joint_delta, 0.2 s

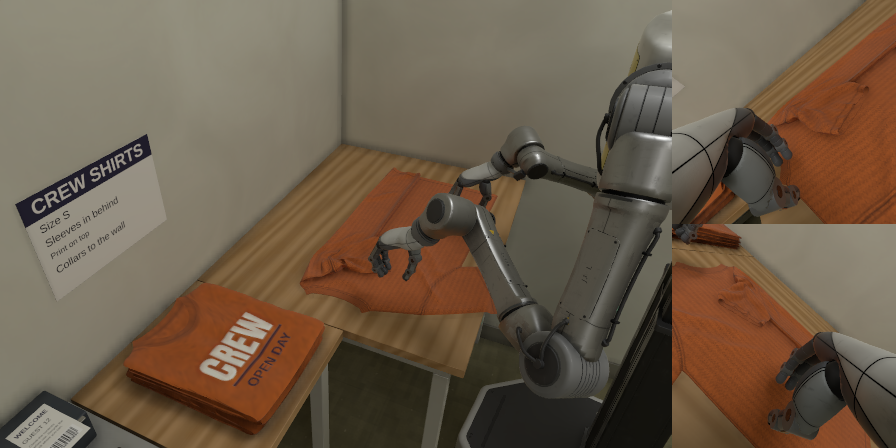R joints -8 18 -37 129 -4 -77 23, 418 -132 96, 0 1 -100, 95 30 1, 34, tips 14 25 134, 25 76 135, 7 76 135, -11 76 131. L joints -3 30 -34 128 -3 -79 44, 459 224 107, 0 0 -100, -100 -1 0, 34, tips 14 -26 134, 25 -76 135, 7 -76 135, -11 -77 131. Torso joints 855. Base. Camera 85 1054 854, 45 -69 -56, -84 -54 0

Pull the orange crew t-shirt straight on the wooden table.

R494522525506526510495499t500501499i500500500m500500500r500500500 L492483482510471485507499t500500500m500501500 B500500500
